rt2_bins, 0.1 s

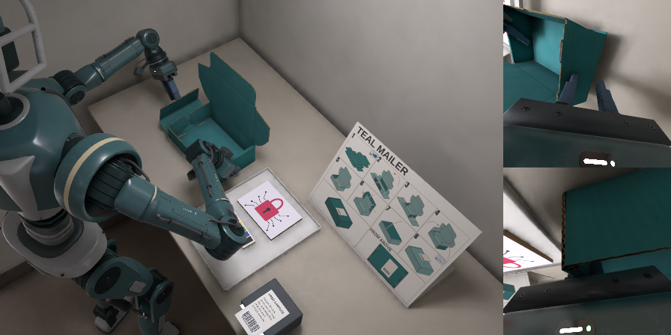R 460 -235 30, 53 -17 -83, 30 95 0, 9. L 559 76 93, -16 -52 -84, 25 80 -54, 35. Base. Camera -225 -775 1234, 48 33 -81, 55 -83 -2

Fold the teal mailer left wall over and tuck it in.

0 128 128 128 128 128 128 245 127 120 127 122 130 128 121 128 128 128
